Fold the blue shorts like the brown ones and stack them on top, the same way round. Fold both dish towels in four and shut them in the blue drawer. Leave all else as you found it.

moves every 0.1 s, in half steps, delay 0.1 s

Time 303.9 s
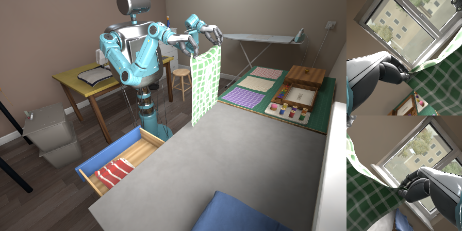C536 R523558448544583465573445460000t518544622i524559624m504558625e437587468 L562558498544583466444555562000t517453623i522440626m505444623e532583581

R478500520 L478500520 B515499500
R478502522 L478500522 B515499500
R478500524 L478500524 B515498501
R476500522 L476500522 B516498501
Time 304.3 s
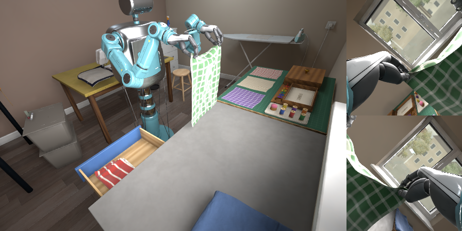C536 R523558447544583465573445460000t518544622i524559624m504558625e440589463 L562558498544583466444555562000t517453623i522440626m505444623e536584578

R474500522 L474500520 B516498500
R476500524 L476500522 B517499500
R476500524 L476500524 B517499500
R476500524 L478500524 B516498500
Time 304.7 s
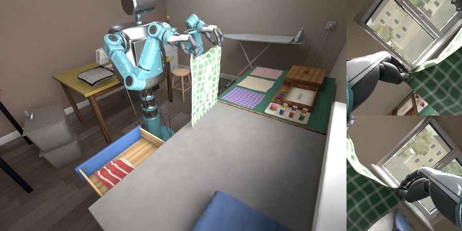C536 R523558447544583465573445460000t518544622i524559624m504558625e444590459 L562558497544583466444555562000t517453623i522440626m505444623e541586575

R476500522 L476500522 B516498500
R474500522 L474500522 B516498500
R476500524 L478500522 B516499500
R478500522 L478500522 B515499500
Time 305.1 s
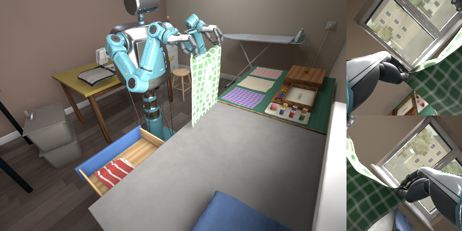C536 R522558447544583466573444460000t518544622i524559624m504558625e448592454 L562558497544583466444555562000t517453623i522440626m505444623e546588571

R480500522 L478500522 B515498500
R478500520 L478500520 B514498500
R480500518 L480500518e504498506 B514499500
R482498518 L482500518 B513499500
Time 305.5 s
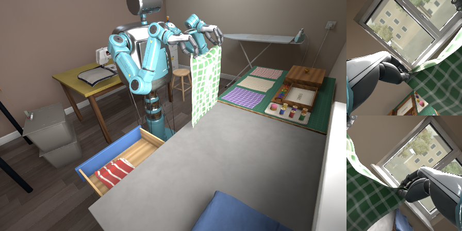C536 R522558447544583466573445460000t518544622i524559624m504558625e453593450 L562558497544583466444555562000t517453623i522440626m505444623e550589567

R484500518 L484500518 B512499500
R482500514 L484500514 B510499500
R484500514 L484498512 B509499500
R488500514 L486500514 B509499500
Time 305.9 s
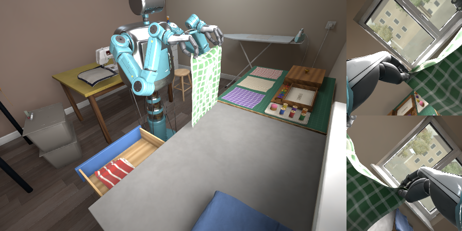C536 R523558447544583466573445460000t518544622i524559624m504558625e457593446 L563558497544583466444555562000t517453623i522440626m505444623e555589564

R490500510 L488500512 B508499500
R492500508 L492500508 B506499500
R492500506 L492498506 B505500500
R492498506 L494498506 B504500500
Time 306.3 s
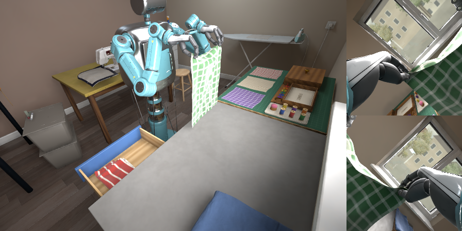C536 R523558447544583466573445460000t518544622i524559624m504558625e459593444 L563558497543583466444555562000t517453623i522440626m505444623e557589562

R496500504 L498500504
hold
hold
hold
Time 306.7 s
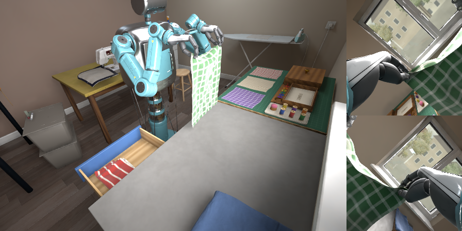C536 R523558447544583466573445460000t518544622i524559624m504558625e460593444 L563558497543583466444555562000t517453623i522440626m505444623e558589561

hold
hold
hold
hold
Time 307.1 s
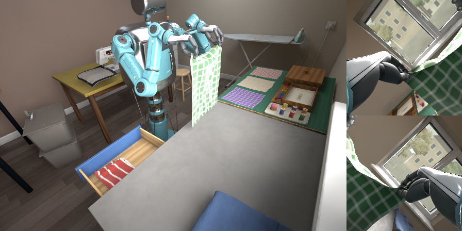C536 R523558447544583466573445460000t518544622i524559624m504558625e460593444 L563558497543583466444555562000t517453623i522440626m505444623e558589561

hold
hold
hold
hold
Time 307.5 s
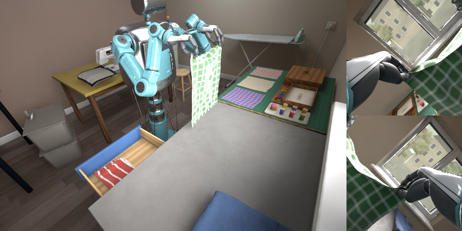C536 R523558447544583466573445460000t518544622i524559624m504558625e460593444 L563558497543583466444555562000t517453623i522440626m505444623e558589561

hold
hold
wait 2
R500504500 L500504500
R502508500 L502510500
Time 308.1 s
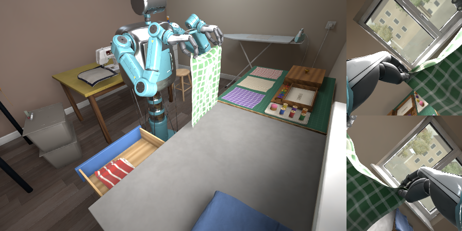C536 R523558447544583466573445460000t518544622i524559624m504558625e460593444 L563558497543583466444555562000t517453623i522440626m505444623e558589561

R506514498502500502500 L504518500502500502500
R510520496504500504500 L508526498504500504500
R514524492504500506500 L514532492504500504500
R520528488504500506500 L518534488502500504500
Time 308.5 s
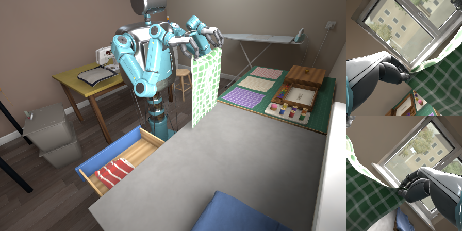C536 R524561446543584467574446459000t518544622i524559624m504558625e459595444 L563562497542584467443553563000t517453623i522440626m505444623e557591563

R526528482 L524530482
R530526478 L530526478
R532524474 L532524474
R532524474 L534524474
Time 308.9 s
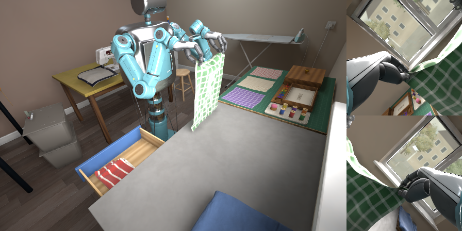C536 R529567443540586468575449458000t518544622i524559624m504558625e457597445 L568568493541586468442551563000t517453623i522440626m505444623e556595566

R532524474498500498500 L532526474
R532526476 L532526476
R530528476 L530526476
R530526476 L530528476498500498500
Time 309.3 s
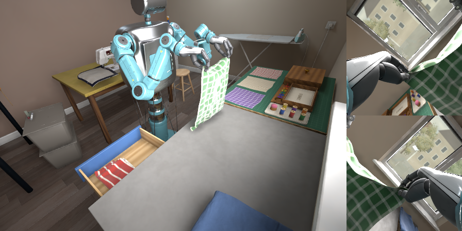C536 R536572438541586468575449459000t518544622i524559624m504558625e455599446 L575573488541586468442551563000t517453623i522440626m505444623e555597568

R530528476498500498500 L530528476
R528528476 L530528478
R528530476 L528530478498500498500
R528530478500500498500 L528530478
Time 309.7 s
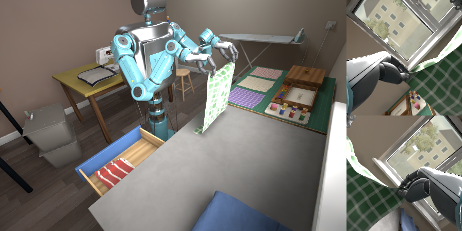C536 R542578432541585467575448459000t518544622i524559624m504558625e454601447 L582579483541585467442552563000t517453623i522440626m505444623e554598569

R528532480 L528532478
R528532480498500498500 L528532478498500498500
R526532478498500498500 L526532478
R526532478 L526532480
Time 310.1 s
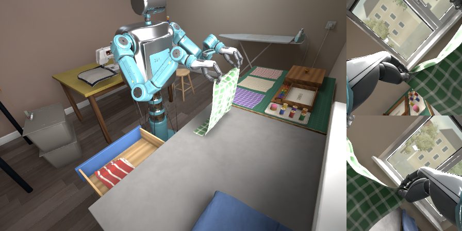C536 R548585428542584467574447459000t518544622i524559624m504558625e453602448 L588586478542584467443553562000t517453623i522440626m505444623e553600570

R526532480498500496500 L526532480500500498500e500500502
R526532480 L526534480498500498500
R526534480 L528534480
R526534478 L526534478498500498500
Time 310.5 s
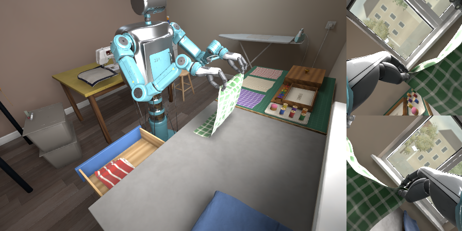C536 R554592423543583466573445460000t518544622i524559624m504558625e453603449 L594593474543584466444554562000t517453623i522440626m505444623e552600570

R526532478498500498500 L526532478
R528532478 L526532480
R528532480 L528530480498500498500
R528532480498500498500 L528532478
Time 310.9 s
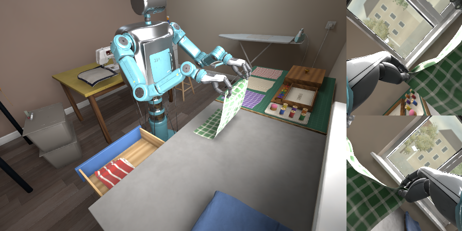C536 R560599418544583465573444460000t518544622i524559624m504558625e455603451 L599600469544583466444555562000t517453623i522440626m505444623e551601567

R526532478 L526532478498500498500
R526532478498500498500 L526532478
R526532480 L528532480498500498500
R528532480500500498500 L526532480
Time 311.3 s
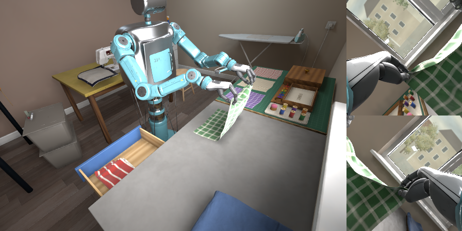C536 R566606414545582464572443461000t518544622i524559624m504558625e458602452 L605607464545582465445557561000t517453623i522440626m505444623e550600564

R526532478498500498500 L526532478498500498500
R526532478498500498500 L526532478
R526532480 L526532480
R524530480 L526530482
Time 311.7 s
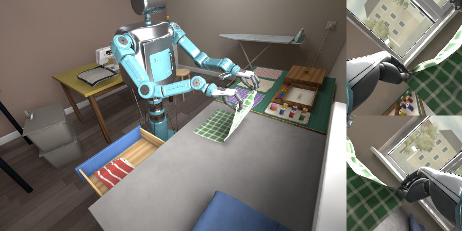C536 R571613409546581464572442461000t518544622i524559624m504558625e462600453 L611614460546581464445558560000t517453623i522440626m505444623e549598559

R520526484 L522526484
R518520486 L516520486
R512514492 L510514490
R506508494 L508508494
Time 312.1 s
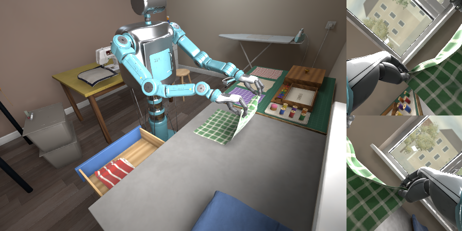C536 R576618406546581464572442461000t518544622i524559624m504558625e467597454 L616620456546581464445558560000t517453623i522440626m505444623e548595554

R502504498
hold
hold
hold
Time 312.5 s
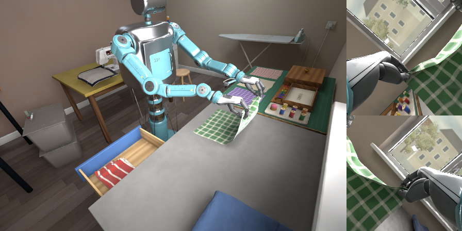C536 R577619405546581463572442461000t518544622i524559624m504558625e469596455 L617621455546581464445558560000t517453623i522440626m505444623e548594552

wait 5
R498502502 L498502502500500498500
R494504504500500498500 L494502506
R486506508 L486504510
R480508512498500498500 L480504514498500498500
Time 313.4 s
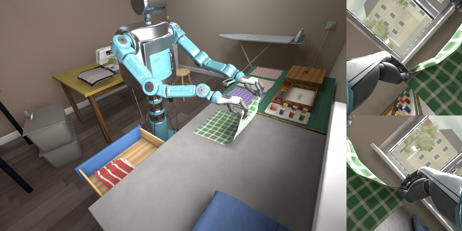C536 R576620406546581464571441461000t518544622i524559624m504558625e468597455 L616621456547581464446559560000t517453623i522440626m505444623e547596553

R472512516498500498500 L472506518
R468516520498500496500 L468510522498500496500
R464516522498500496500 L466512524498500496500e488532536
R464518522496500498500e458534508 L466514522
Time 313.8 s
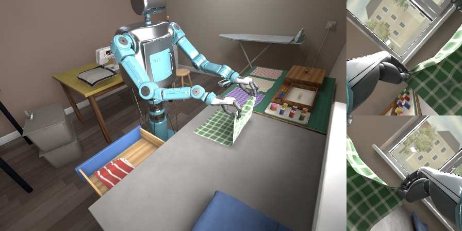C536 R570623409548579463570439462000t518544622i524559624m504558625e461604456 L610623460548579463447561560000t517453623i522440626m505444623e545602559

R464518522498500498500 L466514522498500498500
R464518522498500496500 L464516522496500496500
R464518522 L464518522
R464520522498500498500 L464520522498500498500
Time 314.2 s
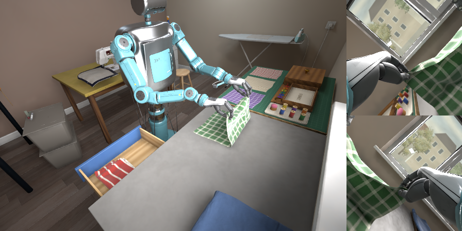C536 R562626414550577461569437463000t518544622i524559624m504558625e452611459 L602626465550577461448563558000t517453623i522440626m505444623e541609566

R464520520498500498500 L464520522498500496500
R466520522498500496500 L464522522
R468520522496500496500 L466522522498500498500
R468524522 L468524522498500498500
